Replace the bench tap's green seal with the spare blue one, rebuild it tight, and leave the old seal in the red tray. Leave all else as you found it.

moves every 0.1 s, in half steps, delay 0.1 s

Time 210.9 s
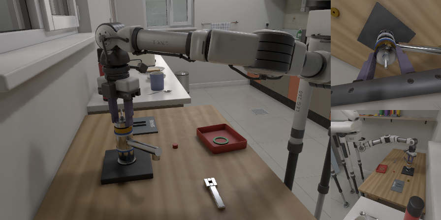C520 R467565410499600500582500443042e553519383

R500502500
R500510500
R500520500
R500530500
R500538500501500498500
R500540500
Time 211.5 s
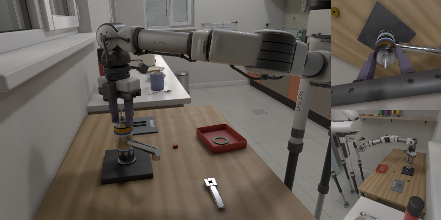C520 R467566410498600500582501443042e553519382

hold
hold
R500526500
R500516500
R500504500
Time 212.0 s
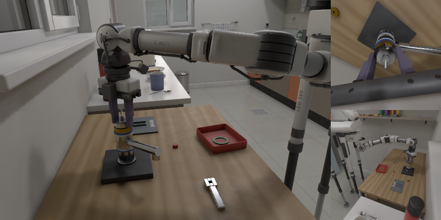C520 R467566410498600500582501443042e553519382

R500496500
R500494500
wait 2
R500494500501498498515
hold
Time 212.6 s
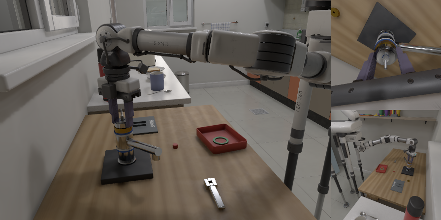C520 R467566410499600500582501443042e553519382

hold
hold
hold
hold
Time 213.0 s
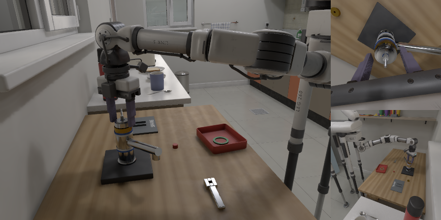C520 R467565410499600501583501444057e553518383

R500490500
R500472500500498500500
R500450500500494500500
R503434499500486500500
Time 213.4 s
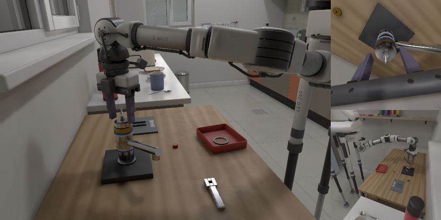C520 R467561410499600501583501444057e553517383

R518436491502482501500e512476495
R540456480502480501500
R562484467503478499500
R580504458503476499500
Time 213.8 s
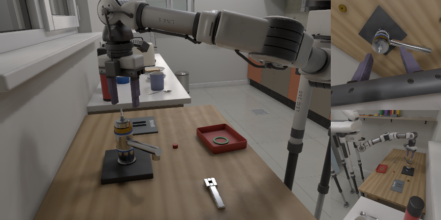C520 R473550408499600501589502455057e556513382

R587526458503474499500
R585548458503474499500
R579564460504474497500
R576570463504474497500
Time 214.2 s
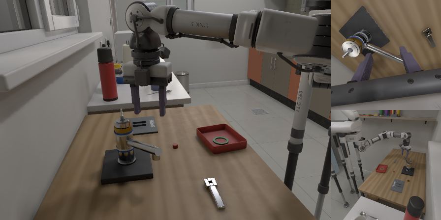C520 R490557399499600503596502472057e571512367

R575572465503474499500
R573572464503476499500
R573572464504476497500
R573572464504476497500
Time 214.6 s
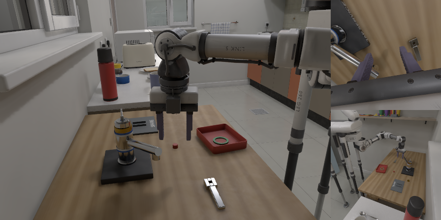C520 R505572391499600504599502490057e587517355

R572570465503476499500
R569568466503476499500
R559558470501478498500
R545544478501484498500
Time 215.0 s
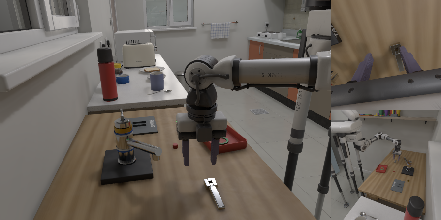C520 R519586384499600506600501508057e602522348

R527526487501492498500
R512512495
hold
hold
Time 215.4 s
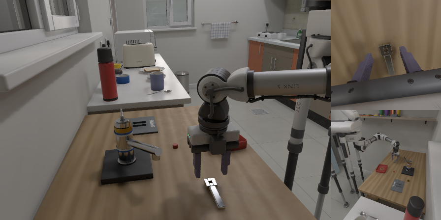C520 R524591382499600507599500513057e609525347

hold
R499512497500502500484
R499524497
R501532498500502500500
R500532500500502500500
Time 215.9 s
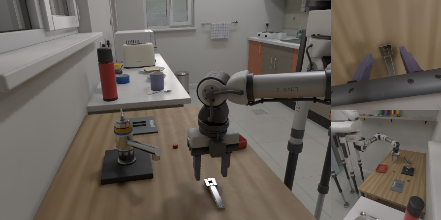C520 R524594381499600507599500512056e609526346

R500526500
R500518500e499518497
R500510500e501510498
Re501508498
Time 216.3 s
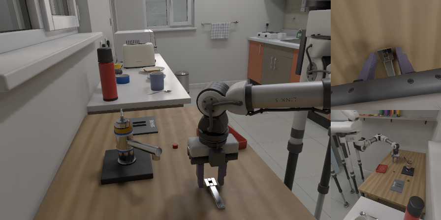C520 R524599381499600507599500511041e608529346

hold
hold
R499500502500496500500
R498500504500492500500
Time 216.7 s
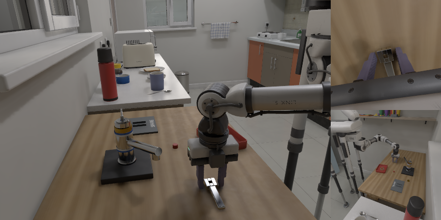C520 R524599381499600507599500511041e608530346

hold
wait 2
R500500500500500500460
R500500500500500500460
R500500500500500500460
